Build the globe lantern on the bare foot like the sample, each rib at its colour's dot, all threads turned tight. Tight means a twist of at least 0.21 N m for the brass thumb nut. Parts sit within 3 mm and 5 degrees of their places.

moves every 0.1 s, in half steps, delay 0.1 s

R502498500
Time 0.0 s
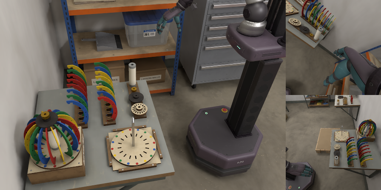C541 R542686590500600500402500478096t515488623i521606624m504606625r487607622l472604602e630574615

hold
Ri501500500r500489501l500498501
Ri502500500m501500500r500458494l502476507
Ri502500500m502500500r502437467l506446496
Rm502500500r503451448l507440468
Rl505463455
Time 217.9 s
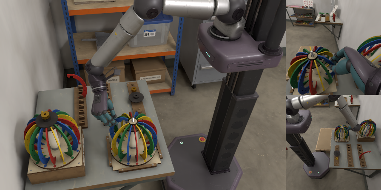C541 R476707437547587484477495403000t515540624i524554625m507554625r490538559l479541555e509595471

hold
R502498502
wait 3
R502498502500498500500
R502498502500498498500
R502500500
R502504500
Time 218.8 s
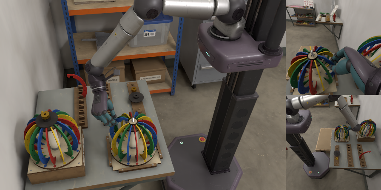C541 R476707437548587485477495403000t515540624i524554625m507554625r490538559l479541555e509596471

R502506502
R502508502
R502508502
R502508502
R502508502
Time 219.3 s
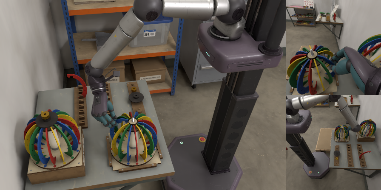C541 R476709437548586485477495403000t515540624i524554625m507554625r490538559l479541555e509597470

R502508502
hold
R502502502
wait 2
Rt500506498i499497499m500497499
R502498502t499500500i500499500m500499500
Rt500498500i500502500m500502500
R499494504t500496500i500504500m500504500
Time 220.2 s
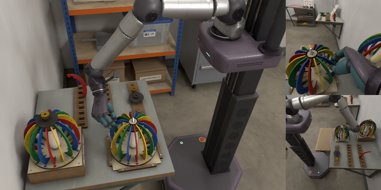C541 R476710437548586485477495403001t515539624i524555625m507555625r490538559l479541555e508599471

R483476516500506500500t500493500i500509500m500509500r500500502l500500501
R467458531500514498500t500493500i500507500l500499502
R453460557503534496500m500504500r500501504l501498503
R452476578507554491500l500499503
R456492588512568488500r500501503
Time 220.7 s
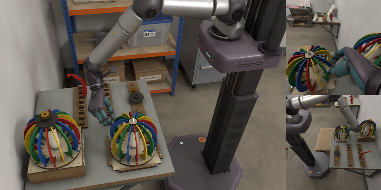C541 R472705441547586481470496405017t515531624i524563625m507563625r490538562l479539557e508595473

R461496585516574486500r500501503l500500502
R466498578518576489500r500501501
R469498572520576489500r500501501
R472498566522574491500
R472498564523574493500
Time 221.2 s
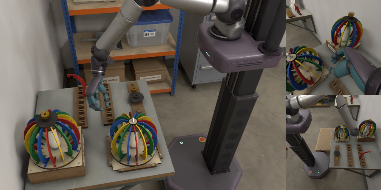C541 R462704458541585467425510434018t515530624i524563625m507563625r490540565l479539560e508587479

R472498562523574497500
R474496561522574501500
R475496559519574507500
R477496557519574511500
R479498559516576515500e521492453
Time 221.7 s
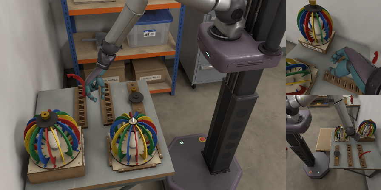C541 R455704471522590462403518487018t515530624i524563625m507563625r490540566l479539560e512578477

R481500560512576516500e526512425
R481500560509576522500
R479500557504574525500
R477500557502574527500
R473498559498574528500
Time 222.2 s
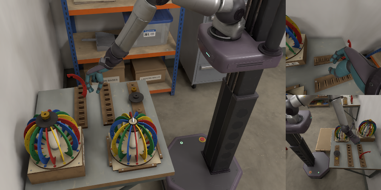C541 R449704484490593466410506543018t515530624i524563625m507563625r490540566l479539560e518581462

R472500561496574528500
R470500562494574527500
R468500566492574527500
R463500569490574525500
R460504573491568519500
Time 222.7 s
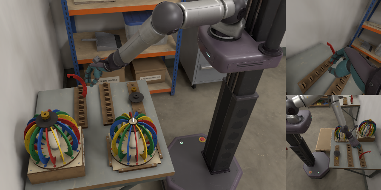C541 R442704498456587479447494584018t515530624i524563625m507563625r490540566l479539560e524597445

R459510569494560513500
R464518553497540508500
R472524534499522504500
R481522517
R491518509
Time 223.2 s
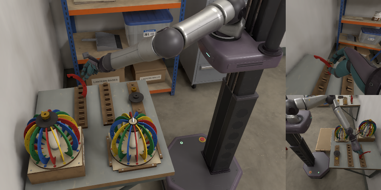C541 R433706511443582495484495599018t515530624i524563625m507563625r490540566l479539560e526616442

R495510505
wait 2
R502498502
hold
R500500502t500504500i500495500m500495500
R494510501498500500500
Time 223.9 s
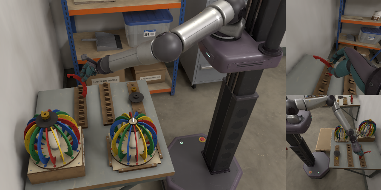C541 R432709512442582496485494599018t515530624i524563625m507563625r490540566l479539560e525620442

R486520502t500504500i500495500m500495500
R486524502t500504500i500495500m500495500
R488518500t500504500i500495500m500495500
Rt500504500i500495500m500495500
R498502502t500504500i500495500m499495500
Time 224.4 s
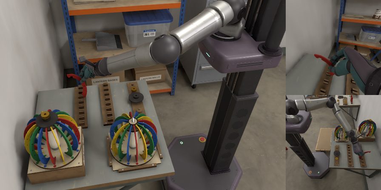C541 R429713512443582495485495599004t515536624i524555626m507555625r490540566l479539560e524623444

Rt500502499i500499499m499499499
Rt501507497i499497498m499497498r500500498l500500498
Rt501512496i498496498m500496497r500500497l501500497
R502498502t501512496i498495498m500495497r500500497
Ri499494498m500494497r500500497l501501497
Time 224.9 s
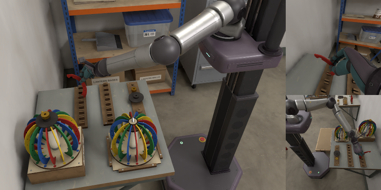C541 R429713512443582495485495599000t515538624i524553625m506553625r490540564l479539558e524624444

Rr500500497
Rt501511496r500500497l500500498
Rr500498499l500500498
Rr500498499
Rr500498499
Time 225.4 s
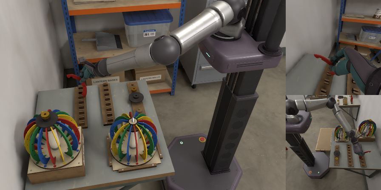C541 R429713512443582495485495599000t515539624i524553625m507553625r491539560l479540554e524624444

hold
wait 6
R502490502
R502480502
R502464502
R502450502
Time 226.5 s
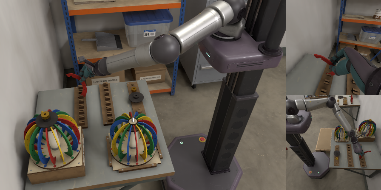C541 R429711512443582495485495599000t515539624i524553625m507553625r491538559l479540553e524623444

R502440502
R504436499500498500500
R514442476500486500500
R524450449500470500500
R534460422500450500500e510394503
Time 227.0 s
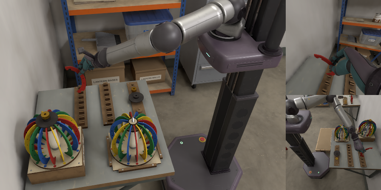C541 R430699510443582493480495598000t515539624i524553625m507553625r491538559l479540553e524611443

R540468411500434500500e500388524
R541474407498424500500e489392545
R536478410498418500500
R533478414498416502500
R531478420498416502500
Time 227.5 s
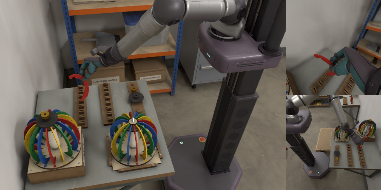C541 R438693489454582466435495576000t515539624i524553625m507553625r491538559l479540553e524588448

R530480426498416500500e473454569
R527480429498416500500e474468563
R527482431498416500500e475482555
R525480431498418500500e479490547
R523482431498418500500e480500537
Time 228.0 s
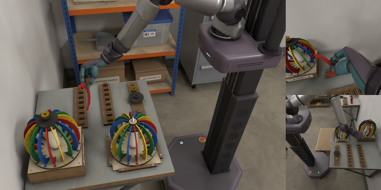C541 R445688471482581445403494524000t515539624i524553625m507553625r491538559l479540553e519578461

R523482433500418500500e482510528
R523482433500416500500e483518518
R523484433500416500500
R523484431500418498500
R523484427500418498500
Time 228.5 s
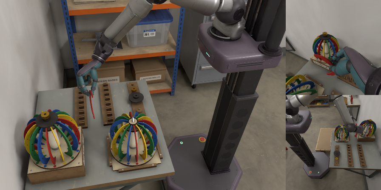C541 R451685455517581444407494463000t515539624i524553625m507553625r491538559l479540553e516579466

R526486423500418500500
R530490422500418500500
R536498421500418500500
R543510420500418500500
R550530425500418500500
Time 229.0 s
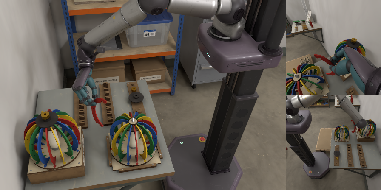C541 R458683439546582465446495416000t515539624i524553625m507553625r491538559l479540553e513588465

R557550434500420500500
R560574451500422500500
R562588467498426500500
R553588484498444500500
R541576496498464500500
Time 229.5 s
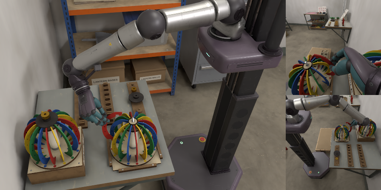C541 R470697428558582497502495400000t515539624i524553625m507553625r491538559l479540553e512609461

R526554502500484500500
R514538504
R506522503
R502514502
hold
